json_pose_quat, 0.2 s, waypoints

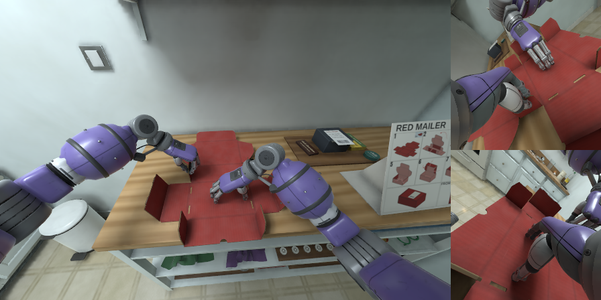R 455 -45 16, 6 1 -100, -1 100 1, 89, tips 15 -5 124, 21 98 125, 4 101 125, -12 98 122. L 557 102 64, 12 0 -99, 0 100 0, 0, tips 15 -40 124, 23 -52 125, 4 -53 125, -12 -52 122. Base. Head -4 40. Camera 160 -6 489, 76 -5 -64, -7 -100 0
{"right": {"position": [0.455, -0.045, 0.016], "rotation": [0.032, -0.002, 0.999, 0.005], "gripper": 0.089, "thumb": [0.015, -0.005, 0.124], "index": [0.021, 0.098, 0.125], "middle": [0.004, 0.101, 0.125], "ring": [-0.012, 0.098, 0.122]}, "left": {"position": [0.557, 0.102, 0.064], "rotation": [0.058, -0.001, 0.998, 0.002], "gripper": 0.000, "thumb": [0.015, -0.040, 0.124], "index": [0.023, -0.052, 0.125], "middle": [0.004, -0.053, 0.125], "ring": [-0.012, -0.052, 0.122]}, "base": [0.000, 0.000, 0.000], "head": [-0.072, 0.699]}

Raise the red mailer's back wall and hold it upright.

{"right": {"position": [0.454, -0.046, 0.009], "rotation": [0.028, -0.001, 1.000, -0.001], "gripper": 0.092, "thumb": [0.016, -0.006, 0.125], "index": [0.021, 0.099, 0.125], "middle": [0.003, 0.103, 0.126]}, "left": {"position": [0.545, 0.102, 0.062], "rotation": [0.133, -0.001, 0.991, 0.000], "thumb": [0.018, -0.068, 0.111], "index": [0.020, -0.039, 0.119], "middle": [0.004, -0.046, 0.122], "ring": [-0.012, -0.048, 0.120]}}
